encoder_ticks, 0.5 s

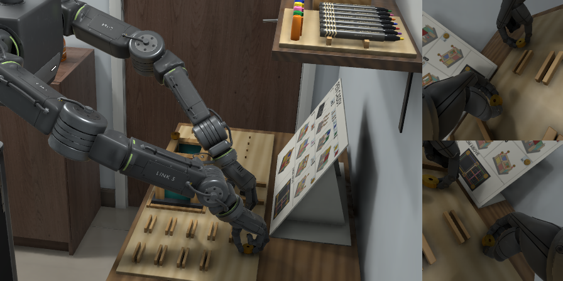R joints 75 34 -105 52 97 -28 -3, 679 -259 23, 0 0 -100, 94 34 0, 18, tips 13 24 104, 20 55 105, 5 53 104, -8 34 53, -18 33 48. L joints 80 -12 -125 39 79 -33 51, 643 -97 24, 0 1 -100, -94 34 0, 19, tips 13 -23 104, 20 -55 105, 5 -54 105, -8 -34 53, -17 -33 48. Torso joints 790. Base. Camera 726 -1442 868, -11 89 -44, 99 14 4
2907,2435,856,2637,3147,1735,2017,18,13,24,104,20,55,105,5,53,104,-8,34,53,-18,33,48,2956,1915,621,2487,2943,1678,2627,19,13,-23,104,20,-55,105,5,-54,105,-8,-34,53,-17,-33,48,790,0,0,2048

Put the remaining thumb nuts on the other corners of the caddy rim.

3005,2492,834,2757,3095,1674,2112,3,15,37,99,19,46,103,5,46,103,-8,34,50,-17,34,44,3019,1969,690,2604,2883,1614,2668,4,14,-34,101,19,-49,103,5,-48,103,-9,-34,50,-17,-33,45,791,0,0,2048
